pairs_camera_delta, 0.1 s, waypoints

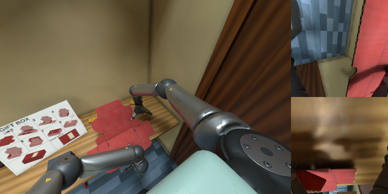R -42 188 895, 7 81 59, 85 -36 39, 126, tips 0 -102 125, 23 102 129, 0 102 129, -23 102 129. L -76 446 729, -23 40 89, -47 -84 26, 126, tips 0 105 123, 23 -102 128, 0 -102 128, -23 -102 128. Base. Camera 1550, 0 -75 -66

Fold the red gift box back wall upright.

R: position x=+6 y=+20 z=-16 rotation rx=-10.3 ry=-1.9 rz=+2.3 thumb thumb_x=+0 thumb_y=-8 thumb_z=-8 index index_x=+0 index_y=+0 index_z=+0 middle middle_x=+0 middle_y=+0 middle_z=+0 ring ring_x=+0 ring_y=+0 ring_z=+0 | L: position x=+2 y=+17 z=+4 rotation rx=-5.9 ry=+2.1 rz=-1.2 thumb thumb_x=+0 thumb_y=-12 thumb_z=+8 index index_x=+0 index_y=+0 index_z=+0 middle middle_x=+0 middle_y=+0 middle_z=+0 ring ring_x=+0 ring_y=+0 ring_z=+0 | base forward=+0 left=-1 turn_left=+0.0
